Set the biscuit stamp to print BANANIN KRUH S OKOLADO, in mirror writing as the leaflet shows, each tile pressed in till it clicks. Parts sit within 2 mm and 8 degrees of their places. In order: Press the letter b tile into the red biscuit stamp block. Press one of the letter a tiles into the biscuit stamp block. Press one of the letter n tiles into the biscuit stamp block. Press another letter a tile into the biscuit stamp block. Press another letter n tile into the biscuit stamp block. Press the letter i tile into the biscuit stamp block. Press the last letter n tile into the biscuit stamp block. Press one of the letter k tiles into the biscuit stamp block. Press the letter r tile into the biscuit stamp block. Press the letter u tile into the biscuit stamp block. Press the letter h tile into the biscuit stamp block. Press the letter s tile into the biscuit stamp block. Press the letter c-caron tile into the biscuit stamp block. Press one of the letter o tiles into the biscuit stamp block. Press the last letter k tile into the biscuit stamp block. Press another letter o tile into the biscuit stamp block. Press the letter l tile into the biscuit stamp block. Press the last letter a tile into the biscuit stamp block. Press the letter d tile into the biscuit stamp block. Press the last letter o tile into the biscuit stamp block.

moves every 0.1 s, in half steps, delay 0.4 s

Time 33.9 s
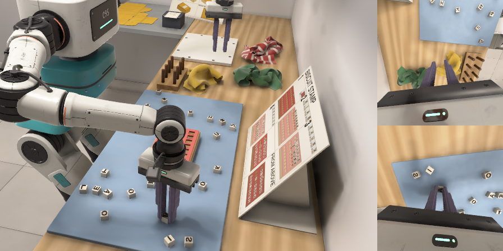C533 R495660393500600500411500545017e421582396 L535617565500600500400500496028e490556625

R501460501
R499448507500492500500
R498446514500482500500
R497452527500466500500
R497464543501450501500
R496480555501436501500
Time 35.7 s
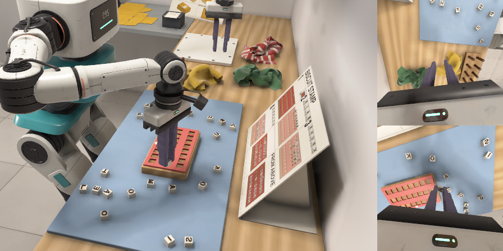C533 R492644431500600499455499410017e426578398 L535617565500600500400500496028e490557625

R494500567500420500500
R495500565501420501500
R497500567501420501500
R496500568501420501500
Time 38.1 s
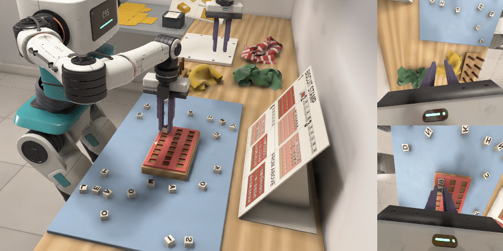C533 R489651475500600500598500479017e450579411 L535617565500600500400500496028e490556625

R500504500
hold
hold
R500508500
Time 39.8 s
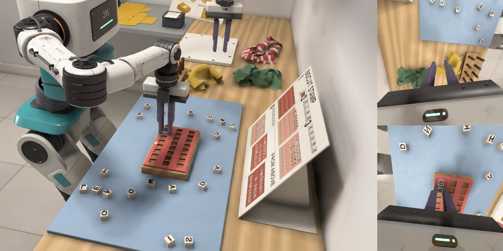C533 R489653475500600500598500479017e450580411 L535617565500600500400500496028e490556625

hold
R500480500
R499462501
R498468509500502500500
R497482521500506500500
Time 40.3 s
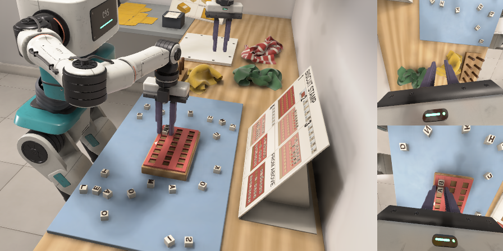C533 R489653475500600500598500479027e450580411 L535617565500600500400500496028e490556625

R495490541500514500500
R492496560500522500500e541488539
R489500579500528500500
R487502590500532500500
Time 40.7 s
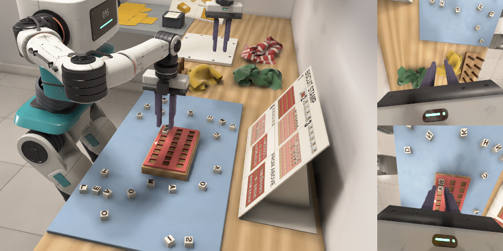C533 R489647477500600500597500477027e451578412 L535617565500600500400500496028e490556625

R487502596500534500500
R489500594500534500500
R488500583501530499500
R488502567501524499500
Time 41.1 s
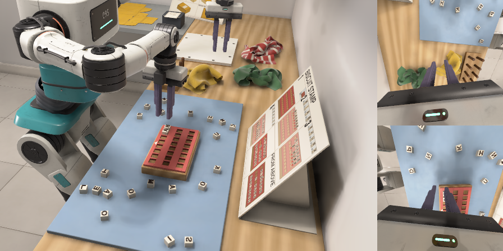C533 R486647494500600500590500457027e462576423 L535617565500600500400500496028e490557625

R493512547503516500500
R497524527501510501500
R498528511
R499526504
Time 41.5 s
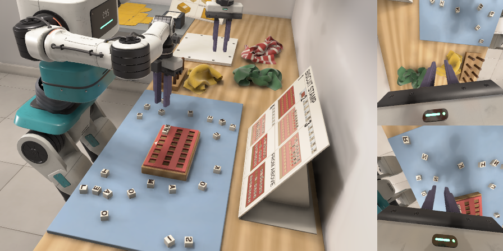C533 R483647512500600499578499438027e472576439 L535617565500600500400500496028e490557625

R500516500501500499500
hold
hold
hold
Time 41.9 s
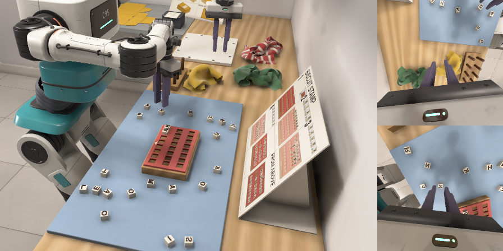C533 R483652516499600500575500434027e474579442 L535617565500600500400500496028e490557625

R503512500
R503524500
R501526501
R500524500
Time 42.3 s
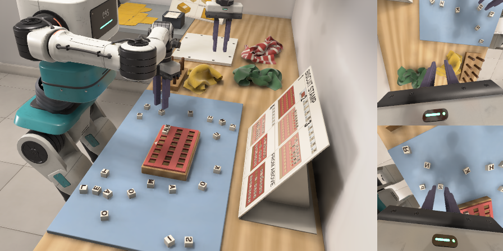C533 R483653516500600500575500434027e474579442 L535617565500600500400500496028e490557625

R500518500
R500510500
hold
hold
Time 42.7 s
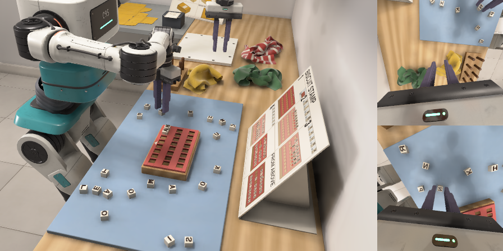C533 R483658516500600500575500434027e474582442 L535617565500600500400500496028e490557625

R500500500500500500473
hold
hold
hold
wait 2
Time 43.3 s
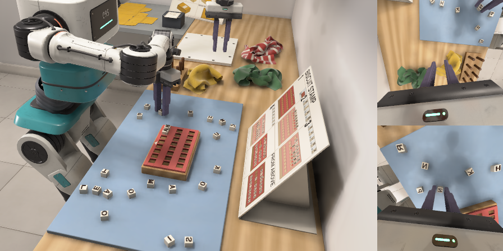C533 R483660516500600500575500434027e474583442 L535617565500600500400500496028e490557625

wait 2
R500480500
R500460497
R501448490500498500500
R502446480500494500500
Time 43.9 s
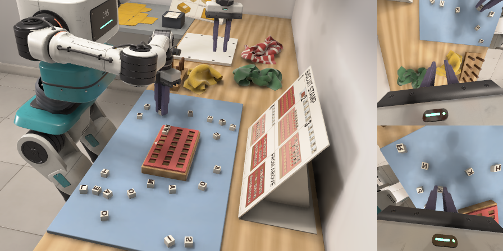C533 R483660516500600500575500434017e474583442 L535617565500600500400500496028e490557625

R503452463500488500500
R505464446499484501500
R506480430499478501500e465482443
R506494417499474501500e458496436
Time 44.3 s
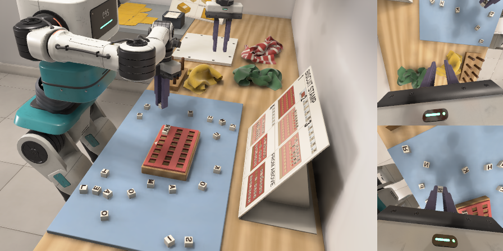C533 R484649514500600501577500436017e472578439 L535617565500600500400500496028e490557625

R508500413500474500500e449502431
R508502413500474500500
R509500414497472500500
R508500416497474500500
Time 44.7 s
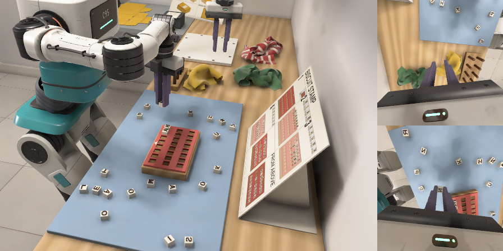C533 R485644499500600500586500449017e465575426 L535617565500600500400500496028e490556625

R505500425499478501500
R505500437500480500500
R505502459500486500500
R503504476497492500500
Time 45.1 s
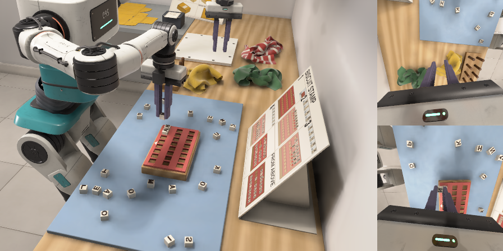C533 R487644480500600500595500468017e452576413 L535617565500600500400500496028e490557625

R502510489
R500518497
R500520500
R500514500
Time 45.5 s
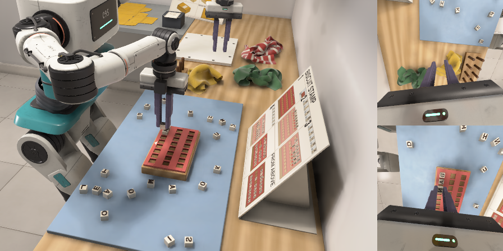C533 R488644469500600500598500479017e446577407 L535617565500600500400500496028e490557625

hold
hold
hold
R501510501
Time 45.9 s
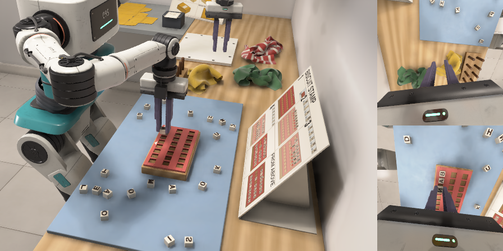C533 R488648469500600499598500479017e446578407 L535617565500600500400500496028e490557625

R501518501
R500516500
R500512500
R500510500
R500508500
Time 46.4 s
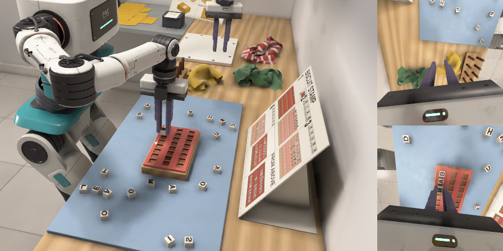C533 R488650469500600499598500479017e446579408 L535617565500600500400500496028e490557625

R500504500501500499500
hold
hold
R500510500
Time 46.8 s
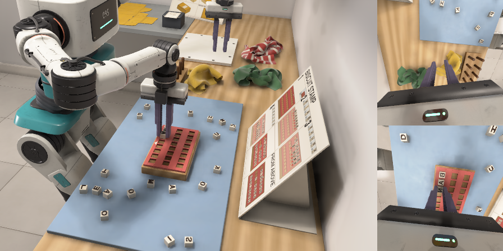C533 R488652469500600499598500479017e446580408 L535617565500600500400500496028e490557625

R500518500
R500522500
R500526500
R500528500
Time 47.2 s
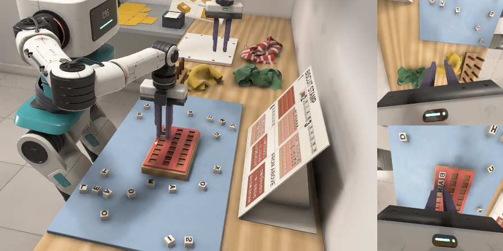C533 R488653469501600500598499479017e445581407 L535617565500600500400500496028e490557625

R500526500
R500514500
R500502500500500503510
R500500500
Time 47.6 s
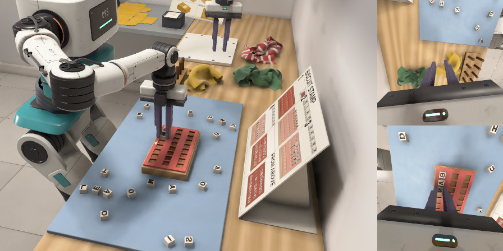C533 R488653469501600500598499479017e445581407 L534617565500600500400500496028e490556625

hold
hold
hold
hold
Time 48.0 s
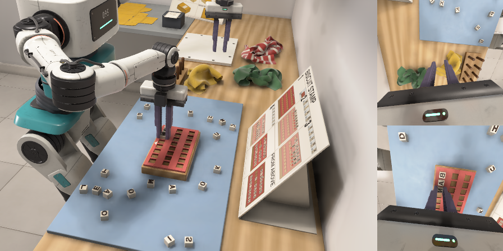C533 R488654469500600500598500479017e446581407 L535617565500600500400500496028e490557625

R500480500500500500496
R499462499e497476497 Le500498500
R494466492
R488480481500502500500
R481492461500508500500
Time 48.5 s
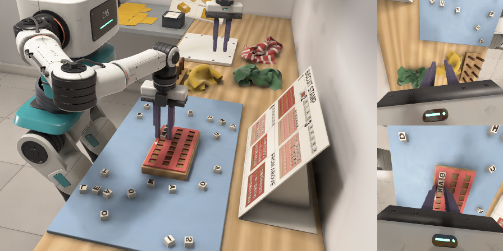C533 R488653469500600500598500479027e446580407 L535617565500600500400500496028e490557625

R471498445500512500500
R460500427500514500500
R454500416500516500500
R451500414500516500500
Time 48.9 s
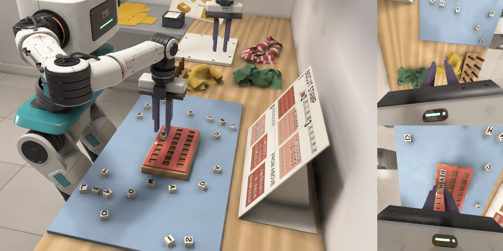C533 R486647466500600500597500477023e440578404 L535617565500600500400500496028e490556625

R451502411499516501500
R451502411499516501500
R451500411499516501500
R451500411499518501500
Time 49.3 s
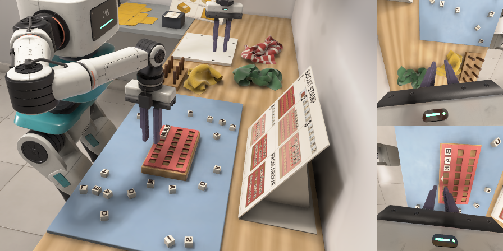C533 R477647449501600500594499466023e419579396 L535617565500600500400500496028e490556625

R452500415500518500500
R457500425500514500500
R465502437499512501500
R478514456499508501500
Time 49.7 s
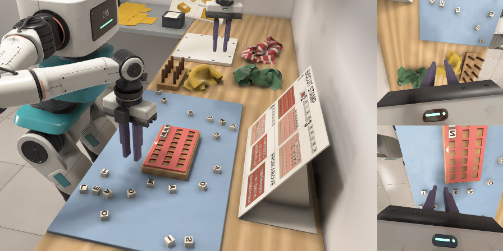C533 R466647429500600500589500455023e397580394 L535617565500600500400500496028e490556625

R487524475499504501500
R494528489
R498526496
R500514500
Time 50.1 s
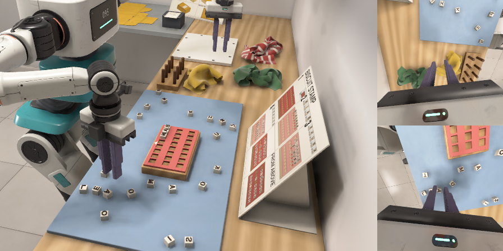C533 R457647413501600500584500445023e383581396 L535617565500600500400500496028e490556625

hold
hold
R500500500
R500500500500502500504
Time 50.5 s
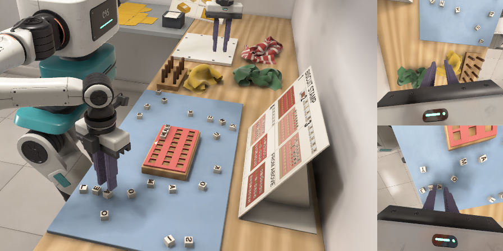C533 R456653411500600500583500444023e383581396 L535617565500600500400500496028e490556625

R500500500500510500500
R500500500500518500500
R500500500500534500500
R500500500500552500500
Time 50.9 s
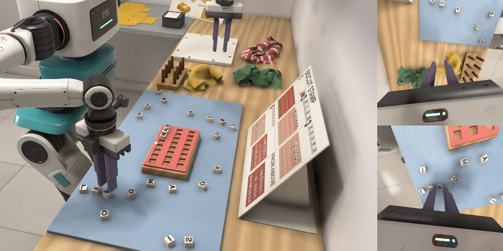C533 R456653411500600500583500444023e383581396 L535617565500600500400500496028e490556625

R500500500500568500500e497504500
R499500501500578500500
R499500501500582500500
R499500501500584500500
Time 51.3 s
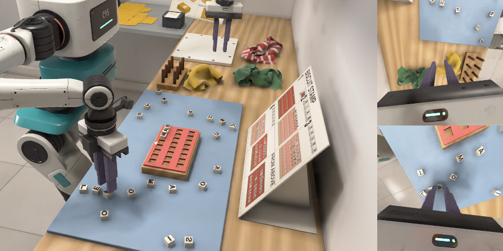C533 R456653411500600500565500424027e383580396 L535617565500600500400500496028e490556625

R500500500500584500500
R500500500499580499500
R499500499500572500500
R497500500500560500500
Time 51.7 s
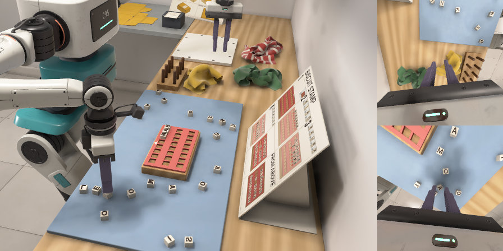C533 R456653411500600500508500400027e382581396 L535617565500600500400500496028e490557625

R500500500500542500500e500508500 Le501500501
R500500500500524500500
R500500500500510500500
hold
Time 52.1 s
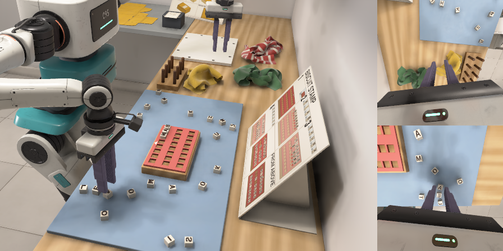C533 R455653411500600500455500411027e382580396 L535617565500600500400500496028e490557625

hold
hold
hold
R500512500
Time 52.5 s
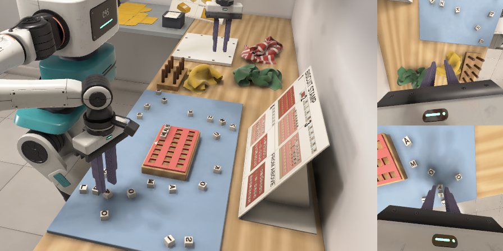C533 R455653411500600500445500417027e382581396 L535617565500600500400500496028e490557625

R501524499
R501528499
R501524501
R499516501
R500508500
R500504500
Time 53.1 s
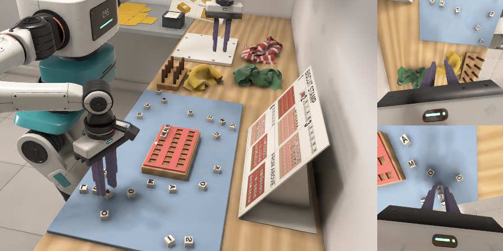C533 R456657411500600500445500416027e383581396 L535617565500600500400500496028e490557625

hold
hold
R500500500500500500473
hold
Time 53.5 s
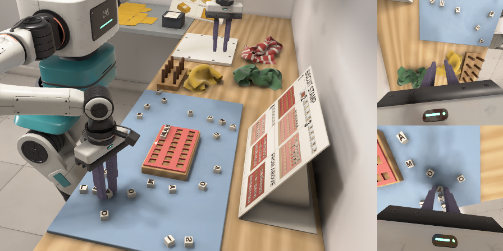C533 R455660411500600500445500416027e383581396 L535617565500600500400500496028e490557625

hold
hold
hold
hold
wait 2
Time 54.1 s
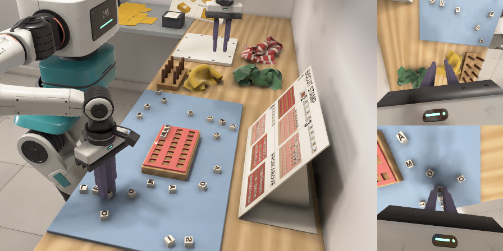C533 R455660411500600500445500416017e383581396 L535617565500600500400500496028e490557625

R500480500
R503464500
R511480497
R519504493
R514518496
R504522498
R500516500
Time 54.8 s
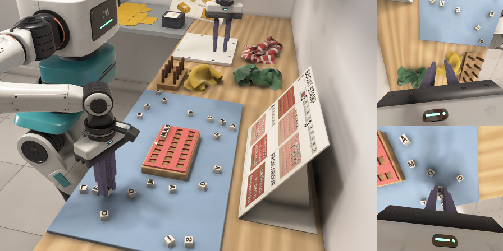C533 R456655411500600500445500416017e383581396 L535617565500600500400500496028e490557625

R500510500499500499510
hold
hold
hold
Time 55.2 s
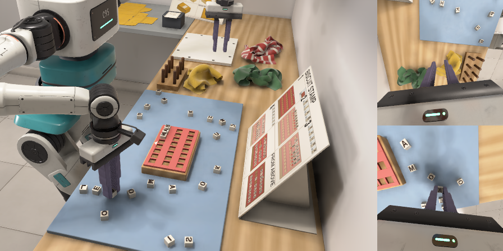C533 R458659410500600500445500416017e386581396 L535617565500600500400500496028e490557625

hold
hold
R500480500
R500464500
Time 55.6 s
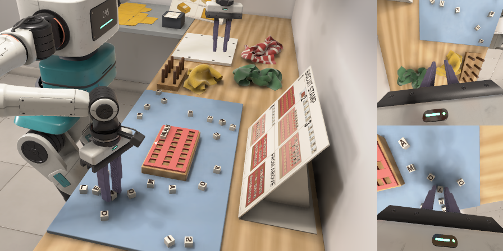C533 R458660410500600500445500416027e386581396 L535617565500600500400500496028e490557625

R500468500500492500500
R500480500501482501500
R501492499500464500500
R500498500500448500500
R500500500500432500500
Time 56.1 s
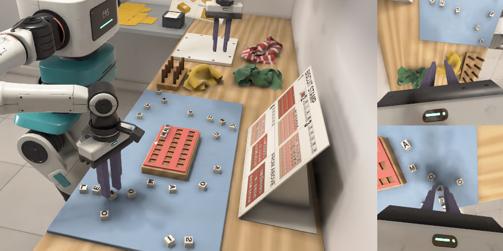C533 R458655410500600500446500416027e385581396 L535617565500600500400500496028e490557625

R500500500500422500500
R500500500500418500500
R501500501500416500500
R501500501500416500500
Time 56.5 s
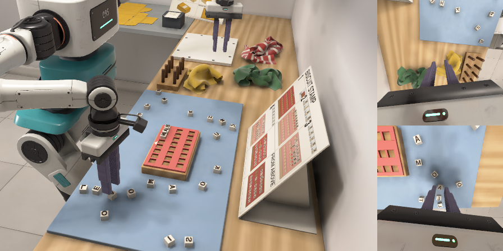C533 R458653410500600500476500403027e385581396 L535617565500600500400500496028e490557625

R500500500500418500500
R500500500500428500500
R500500500500440500500
R500500500500458500500
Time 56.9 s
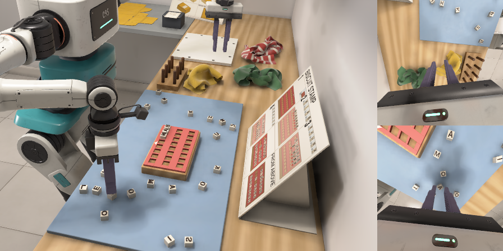C533 R459653411501600500538500408027e385580396 L535617565500600500400500496028e490557625

R500500500500476500500
R500500500500488500500
hold
hold
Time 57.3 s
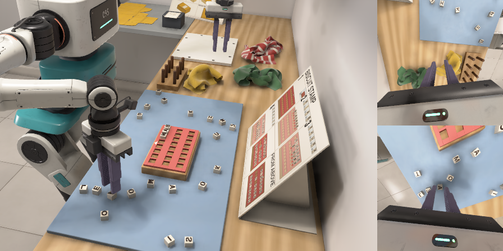C533 R459653411501600500579499439027e385580396 L535617565500600500400500496028e490557625

hold
hold
R499514499500502503500
R499526499
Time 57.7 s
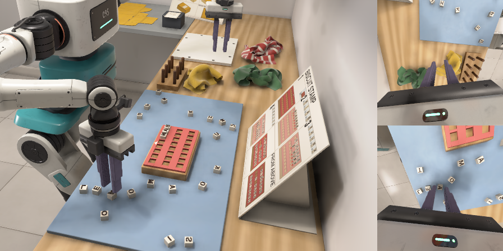C533 R459653411501600500584499445027e385580396 L535617565500600500400500496028e490557625

R501528499500502500500
R501522499
R500516500
R500510500
hold
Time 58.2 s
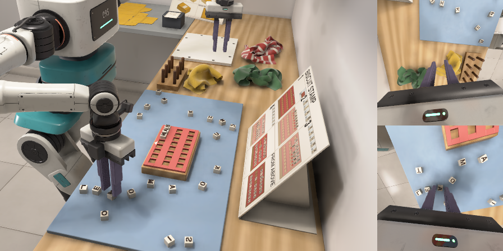C533 R459657410499600500583500444027e386580395 L535617565500600500400500496028e490557625

hold
R500500500500500500473
hold
hold
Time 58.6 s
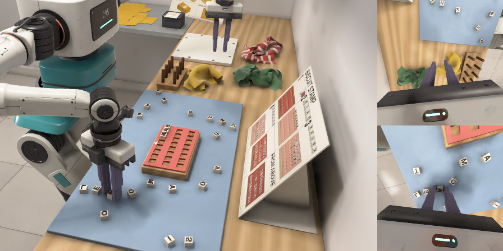C533 R459660410500600500583500444027e386581395 L535617565500600500400500496028e490557625

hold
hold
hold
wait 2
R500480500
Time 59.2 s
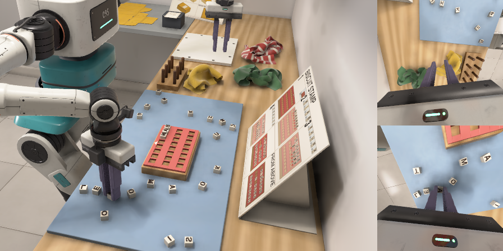C533 R459660410500600500583500444017e386581395 L535617565500600500400500496028e490557625

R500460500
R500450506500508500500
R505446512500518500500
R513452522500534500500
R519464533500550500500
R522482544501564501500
